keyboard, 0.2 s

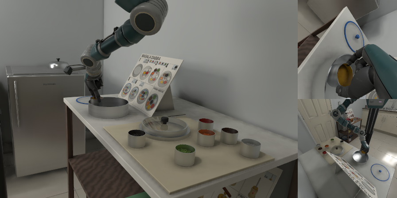R -224 263 1041, 28 95 14, -48 2 88, 35, tips 15 11 125, 15 77 125, 6 45 63, -10 43 56, -22 41 51. Base. Camera 340, 1 24 97, 100 -6 0

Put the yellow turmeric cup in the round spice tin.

> a2 f16 s1 x15
